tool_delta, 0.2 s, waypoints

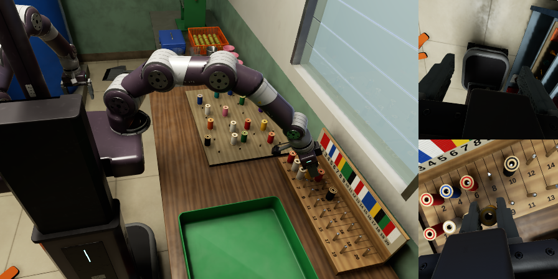R 387 738 653, 49 87 1, 1 0 -100, 25. L -564 807 1121, 0 100 0, 98 0 22, 94. Base. Camera 862, 3 68 73, 100 -5 0

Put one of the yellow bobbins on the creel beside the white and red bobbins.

R498500504500500500496 L500500500 B500500500
